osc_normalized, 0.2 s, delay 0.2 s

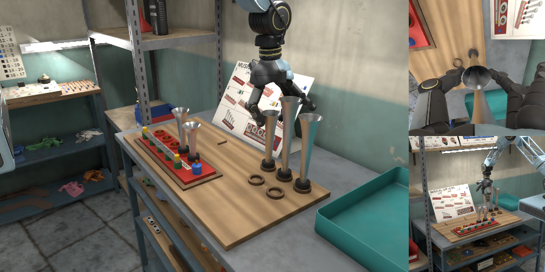R 815 2 195, 8 -1 -100, 98 -20 8, 47, tips 0 -37 176, 30 124 157, 0 33 178, -30 123 159. Base. Camera 210 -593 523, 48 77 -42, 84 -54 -4

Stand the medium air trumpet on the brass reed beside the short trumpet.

[0.000, 0.000, 0.000, 0.000, 0.000, 0.000, 0.70, 0.000, 0.017, 0.000, 0.000, 0.000, 0.000, 0.000, -0.018, 0.000, 0.000, 0.000, 0.000, 0.000, 0.000, 0.000]
